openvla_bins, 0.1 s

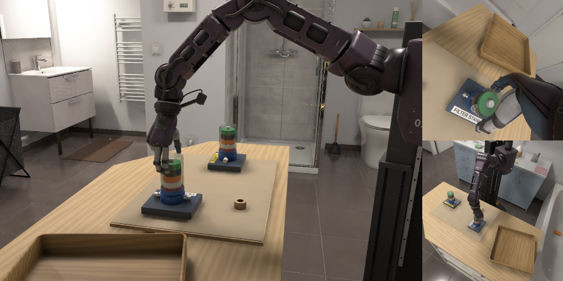R -98 49 928, 13 81 58, -35 58 -73, 70, tips 12 -2 104, 19 80 105, 5 80 105, -8 36 48, -18 35 43. Base. Camera 1282, 0 -96 -29

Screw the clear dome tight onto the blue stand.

128 128 128 128 127 127 234 128 129 128 128 127 128 128 128 128 128 127 131 128 128 131 128 128 128
